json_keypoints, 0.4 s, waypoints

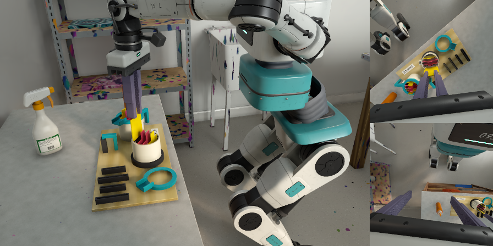R 349 -132 1048, 0 0 -100, 0 100 0, 128. L 494 261 875, 3 -1 -100, 43 90 0, 18. Base. Camera 420 1037 1239, -6 -88 -47, -99 9 -4
{"right": {"points": [348.5, -131.8, 1168.1, 348.6, -205.6, 1047.9, 348.5, -57.6, 1048.2]}, "left": {"points": [489.7, 262.9, 994.5, 502.0, 278.6, 874.7, 485.8, 244.3, 874.5]}, "base": [0.0, 0.0, 0.000]}

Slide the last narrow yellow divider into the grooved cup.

{"right": {"points": [348.4, -131.7, 1168.1, 348.5, -205.5, 1048.0, 348.4, -57.5, 1048.3]}, "left": {"points": [489.0, 262.8, 960.0, 500.5, 276.5, 840.1, 486.1, 245.9, 840.0]}, "base": [-0.2, 0.0, 0.000]}
